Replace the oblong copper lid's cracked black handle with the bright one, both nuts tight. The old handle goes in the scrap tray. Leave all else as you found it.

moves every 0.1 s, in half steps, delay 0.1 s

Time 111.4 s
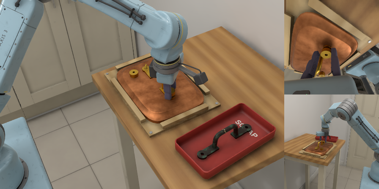C542 R503668433500600500465500406032e430592459

R500496500
R500486496
R498476494
R498482496
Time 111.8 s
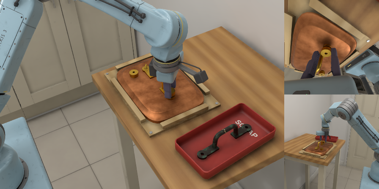C542 R503666433500600501465500406032e430591458

hold
hold
hold
R506492498500466500500
R510486498500430500500
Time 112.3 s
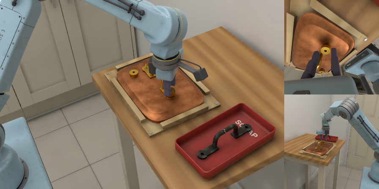C542 R503665433500600501465501406032e429590458

R514488498500406500500
R516494504500392502500
R516496504500388502500
R514498508500386500500
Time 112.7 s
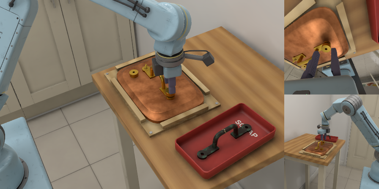C542 R505662433500600500530500405032e431584448

R510500512500386500500
R508500514500386502500
R506500514500386502500
R502500514500386500500
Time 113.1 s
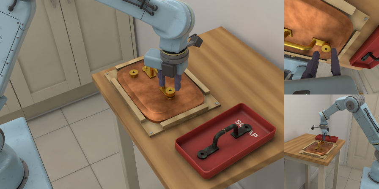C542 R508662435500600500592500461032e433580439

R498500516500386500500
R496500516500386502500
R494500514500386502500
R490500512500386500500
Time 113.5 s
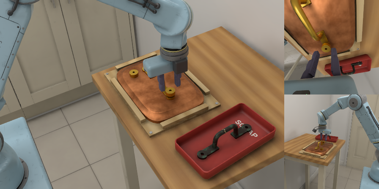C542 R508662438500600500589500545032e434578432

R486500510500386500500
R486500506500386502500
R484500502500386502500
R484500500500388500500
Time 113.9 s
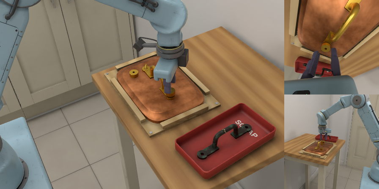C542 R505662440500600500523500597032e434576425

R484500496500388500500
R486500494500390500500
R490500492500390500500
R490500488500392500500
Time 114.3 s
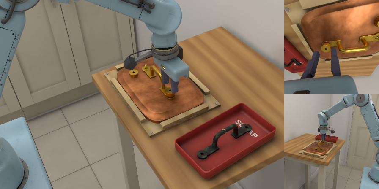C542 R502662440500600500443500582032e433574419

R492500486500394500500
R494500486500394500500
R498500486500396502500
R502500486500398502500
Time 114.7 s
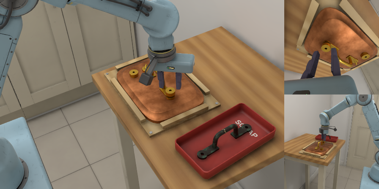C542 R500662437501600500401501515032e433573412

R504500486500396500500
R506500486500396500500
R508500488500396500500
R512502490502396500500
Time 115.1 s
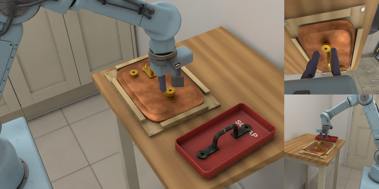C542 R501662434500600500419500441032e435573406

R512504494502398500500
R512506496500404500500
R512508498500420500500
R508504498500452500500
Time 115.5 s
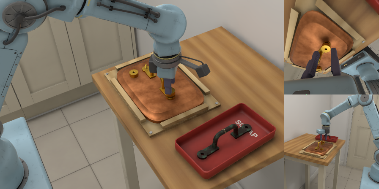C542 R503663432500600500483500401032e438575401

R502502500
hold
hold
R500514500
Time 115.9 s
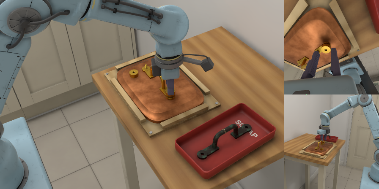C542 R504663432500600500504500400032e439576399

R498526500e514510490
R498526504e514510488
R500514504500500500482
R500508506
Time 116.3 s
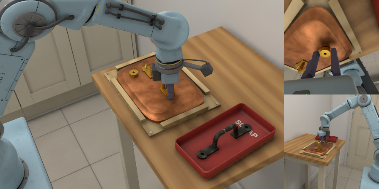C542 R504668432500600500504500400032e442578398

hold
hold
hold
hold
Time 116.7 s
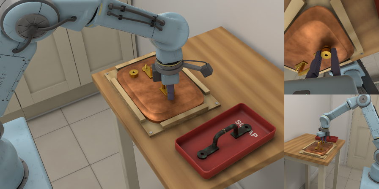C542 R504668433500600500504500400024e442578398

R500500500500506500500
R496500500500534500500
R492500502500566500500
R490500504500590500500
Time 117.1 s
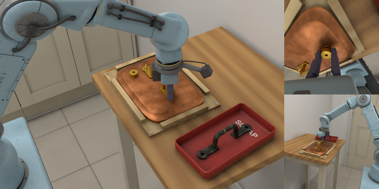C542 R504668433500600500493500400024e442578399

R490502506500604500500
R492502508500606500500
R492500508500606500500
R494502510500606500500
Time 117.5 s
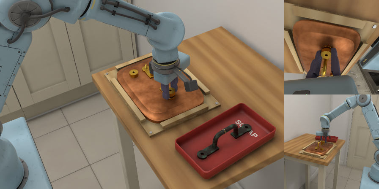C542 R502668434500600500428500431024e439576405

R496502510500606500500
R498502510500606500500
R500502512500608500500
R502502510498608500500
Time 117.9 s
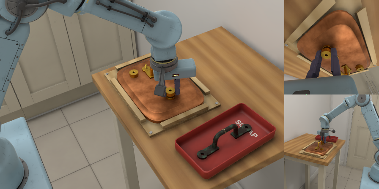C542 R501668436500600501400500504024e437575411

R504502510498610500500
R506502508500610500500
R508502508500610500500
R510502506500612500500
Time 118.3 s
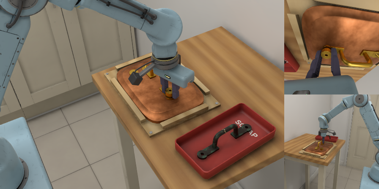C542 R502668438500600500435500576024e436575418

R510502504500612500500
R510502500500614500500
R510502498500616500500
R510502496500616500500
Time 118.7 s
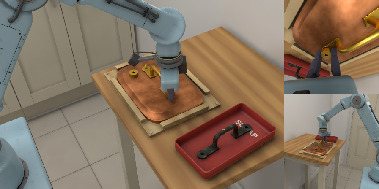C542 R505668439500600500514500599024e436577424

R510500494500616500500
R508500492500614500500
R506500492500614500500
R504500490500616500500
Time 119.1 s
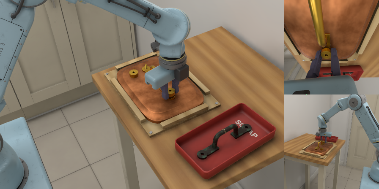C542 R507669438500600500585500553024e436579431

R500500490500616500500
R498500490498616500500
R496500490498616500500
R494500492500614498500
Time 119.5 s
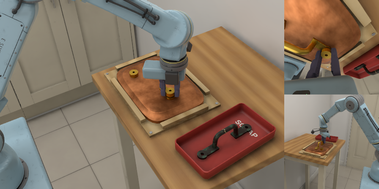C542 R507669435499600500595500468024e435582439

R492500494500616498500
R490500494500616498500
R488500496498614498500
R488500498498608498500
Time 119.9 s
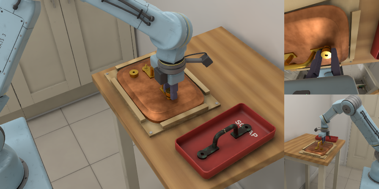C542 R505669433499600501536501407024e433585448

R490500500498590498500
R494500502498568498500
R496500500498534500500
R500500500500510500510
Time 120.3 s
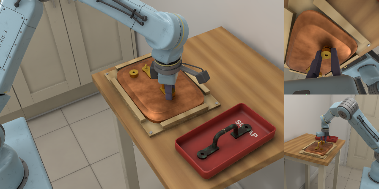C542 R503669433500600501469501405024e431591458

R500500500500500500509
hold
R500500500
R500496500
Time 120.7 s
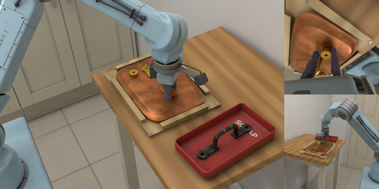C542 R503669433500600501465501406033e431591458

R498484496
R498476494
R498484494
hold
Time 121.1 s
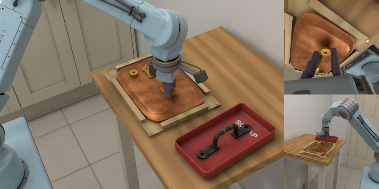C542 R503666433500600501465501406033e430590457

R500500500
hold
R502498500500490500500
R504490500500460500500
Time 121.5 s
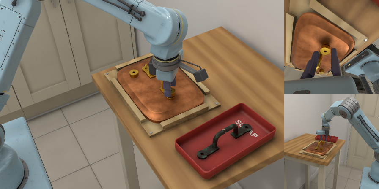C542 R503665432500600501466500406033e430589457

R508484502500428500500
R512486502500402500500
R514494502500390502500
R516498502500388502500
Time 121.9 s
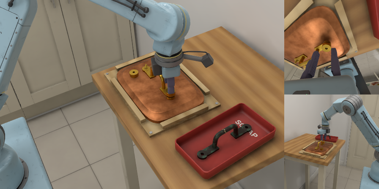C542 R505663433500600500524500403033e430584450

R514498506500386500500
R512500510500386500500
R510500514500386502500
R508500514500386502500
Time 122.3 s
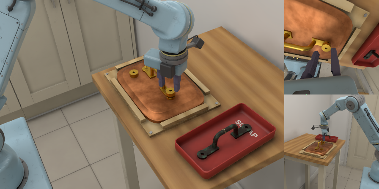C542 R508662434500600500589500455033e432581440

R504500516500386500500
R500500516500388500500
R496500516500386502500
R494500514500386502500
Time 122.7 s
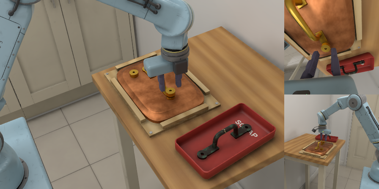C542 R508662438500600500592500539033e434579433

R490500512500386500500
R488502510500386500500
R486500508500386502500
R484500506500386502500
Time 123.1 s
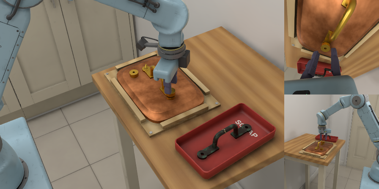C542 R506662440500600500529500596033e434577426

R484500502500388500500
R484500498500390500500
R486500494500392500500
R488500492500392500500
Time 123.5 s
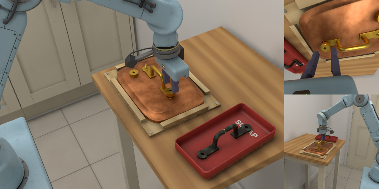C542 R502662440500600500448500585033e434575420

R488498490500392500500
R490500488500394502500
R494500486500396502500
R498500484500396500500
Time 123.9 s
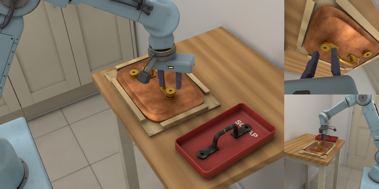C542 R500662438500600500402500521033e433573414

R500500486502396500500
R502500486502396500500
R506500486500396500500
R508500488500398500500
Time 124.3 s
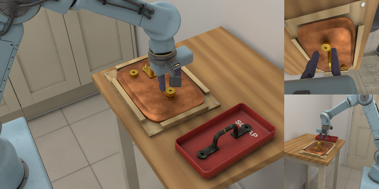C542 R500662435500600500416500445033e434573407

R510504490500398500500
R512504490500398500500
R512506494500406500500
R510508496500426500500
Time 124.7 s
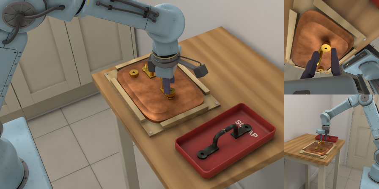C542 R503663433500600500478500402033e437575402

R506504500500460500500
R502502500
hold
hold
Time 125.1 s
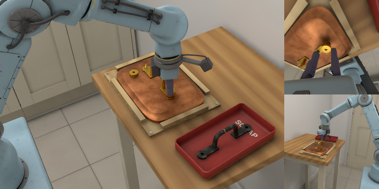C542 R504664432500600500504500400033e440576399

R500512498
R498524498
R498524502
R498516506500500500482
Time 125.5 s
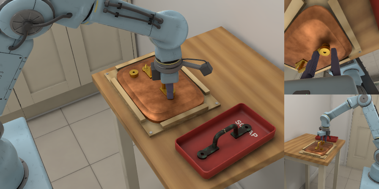C542 R504667432500600500504500400033e440577399

R500508506
hold
hold
hold
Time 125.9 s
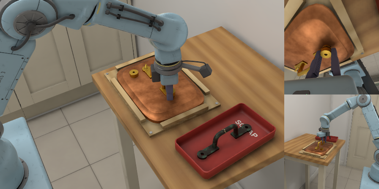C542 R503669433500600500504500400024e442577399

hold
R500500500500506500500
R496500500500534500500
R494500502500566500500
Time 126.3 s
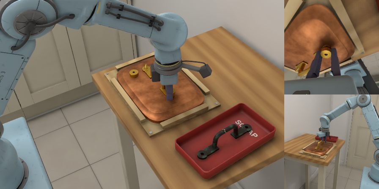C542 R503669433500600500499500400024e442577400

R492500504500590500500
R492500506500600500500
R492500508500606500500
R494500508500606500500
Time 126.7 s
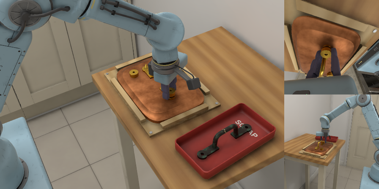C542 R502669434500600500435500424024e439576404

R496500510500606500500
R498500510500606500500
R500500510500608500500
R502500510498608500500
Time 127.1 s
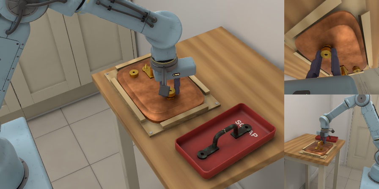C542 R501669437500600501400500493024e437575411

R504500510498608500500
R506500508500610500500
R508500508500612500500
R510500506500612500500
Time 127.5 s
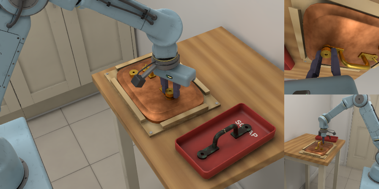C542 R502669439500600500428500569024e436575417

R510500504500610500500
R512500502498614500500
R512500500498616500500
R510500498500616500500
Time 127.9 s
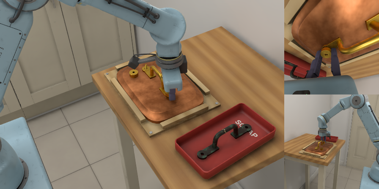C542 R505669439500600500505500600024e436577424

R510500496500618500500
R508500494500618500500
R506500492500616500500
R504500492500618500500
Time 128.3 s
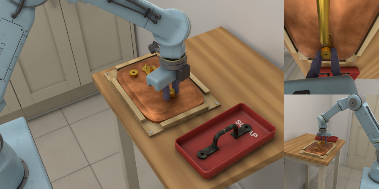C542 R507669437500600500580500560024e436579431

R502500492500616498500
R498500492500618498500
R494498490500618500500
R492498492500616500500
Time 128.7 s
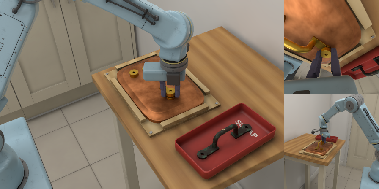C542 R507669435500600500597500475024e435582439

R490498494500618498500
R490498496500620498500
R488498498500618500500
R490498500500596500500
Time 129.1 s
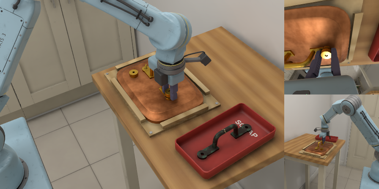C542 R505669433500600500543500410025e433585448

R492500502500566500500
R494500502500538500500
hold
hold
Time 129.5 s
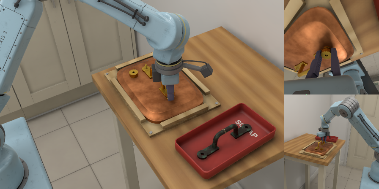C542 R504669433500600500503500400024e431589454

R498500504500502500510
R498500504500502500508
hold
hold
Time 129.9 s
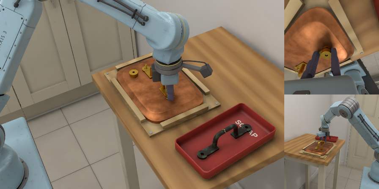C542 R504669433500600500502500400032e431589455

R498500504502498502482
R498492502
R498482498
R498472498500500500500
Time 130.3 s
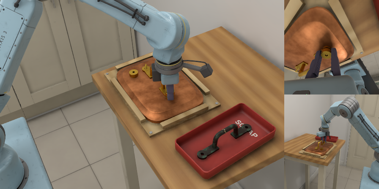C542 R504668433500600500502500400025e431589455

R500468498500496500508
R500470500502472500500
R498474500502444500500
R494480504502416502500
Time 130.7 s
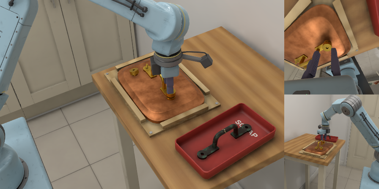C542 R504662433500600500516500401033e429586452

R490482510500398502500
R486482512500390502500
R482484518500388502500
R478488522500388500500
